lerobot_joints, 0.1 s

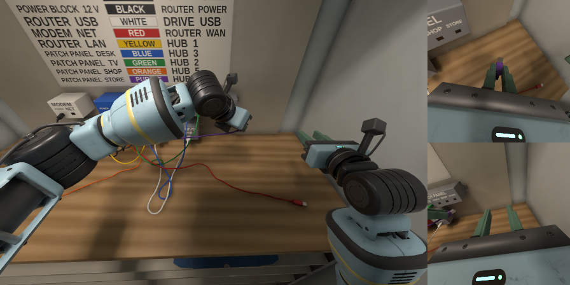R joints 41 10 -1 141 4 -79 9, 531 -269 213, 98 0 -20, 0 -100 -1, 34. L joints 109 12 -73 88 62 -67 34, 599 -85 197, 50 -49 -72, -68 -73 3, 14. Torso joints 426. Base. Head 0 40. Camera 189 1 475, 76 0 -64, 0 -100 0
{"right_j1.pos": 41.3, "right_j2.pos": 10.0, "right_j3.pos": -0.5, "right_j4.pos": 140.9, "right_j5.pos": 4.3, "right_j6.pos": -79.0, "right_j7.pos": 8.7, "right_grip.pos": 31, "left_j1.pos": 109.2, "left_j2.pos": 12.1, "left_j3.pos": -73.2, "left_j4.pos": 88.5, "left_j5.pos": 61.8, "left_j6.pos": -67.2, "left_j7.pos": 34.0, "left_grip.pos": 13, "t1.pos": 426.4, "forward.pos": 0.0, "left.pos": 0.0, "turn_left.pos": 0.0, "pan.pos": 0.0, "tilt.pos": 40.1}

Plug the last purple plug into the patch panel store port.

{"right_j1.pos": 41.2, "right_j2.pos": 10.1, "right_j3.pos": -0.3, "right_j4.pos": 141.0, "right_j5.pos": 4.5, "right_j6.pos": -78.9, "right_j7.pos": 8.6, "right_grip.pos": 31, "left_j1.pos": 109.4, "left_j2.pos": 10.5, "left_j3.pos": -73.9, "left_j4.pos": 88.6, "left_j5.pos": 56.4, "left_j6.pos": -69.2, "left_j7.pos": 42.5, "left_grip.pos": 0, "t1.pos": 426.4, "forward.pos": 0.0, "left.pos": -0.1, "turn_left.pos": 0.0, "pan.pos": 0.0, "tilt.pos": 40.1}
